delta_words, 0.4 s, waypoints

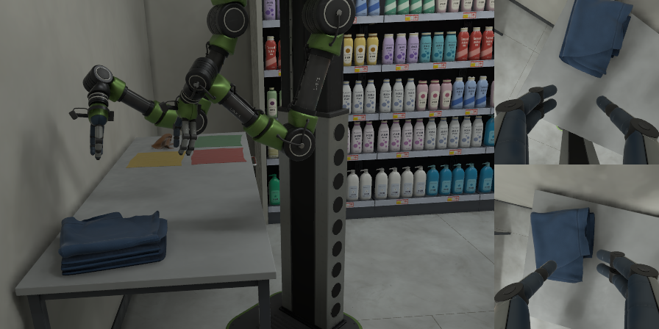R -487 353 1329, -13 98 -13, -37 7 92, 59, tips 0 -38 146, 12 37 147, -12 37 147. L -212 328 1267, -23 97 -4, -46 -7 89, 58, tips 0 38 146, 12 -37 147, -12 -37 147. Base. Camera 1452, -1 30 95, 100 4 0

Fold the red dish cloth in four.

R right 73 down 49 away 31 tipaway 4 ccw 8 tipright 1 close 5t500504499i500497499m500497499 L right 7 down 33 near 33 tipaway 1 ccw 6 tipright 2 close 6t500495500i500504500m500504500 B500500500
